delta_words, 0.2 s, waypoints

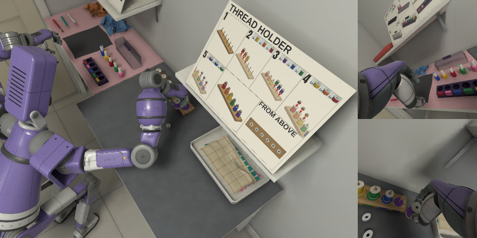R -4 955 743, 3 100 0, 96 -3 26, 21, tips 15 26 124, 21 64 125, 4 59 125, -13 56 121. L -597 879 1022, 16 94 30, -44 34 -83, 40, tips 15 -19 124, 21 -74 126, 4 -74 125, -13 -74 122. Base. Camera 1081, 0 83 56, 100 0 0

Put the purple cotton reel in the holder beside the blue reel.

R right 14 down 1 away 22 tipaway 0 close 15t501511497i499492498m500498499r500500500 L right 0 close 1t500500500i500501500m500501500r500500500 B500500500
